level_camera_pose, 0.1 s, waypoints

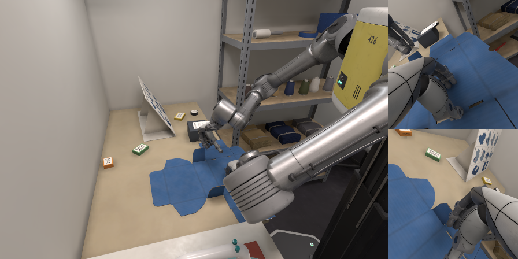R 58 591 828, 9 99 -8, -61 12 78, 65, tips 6 -32 123, 23 46 127, 6 52 130, -12 52 126. L 190 681 690, 7 100 3, 33 1 -94, 52, tips 13 -17 134, 24 -86 135, 6 -84 135, -12 -85 132. Base. Camera 700, 0 51 86, 100 0 0
R514648457509599492439512578065t500500500i500500500m500500500r500500500 L548670423507600503533501406052t500500500i500500500m500500500r500500500 B500500500

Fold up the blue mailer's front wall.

R517648457509599492439512578065t505539512i503540509m501535506r500537506 L547672422507600501534499406059t500501499m499488503
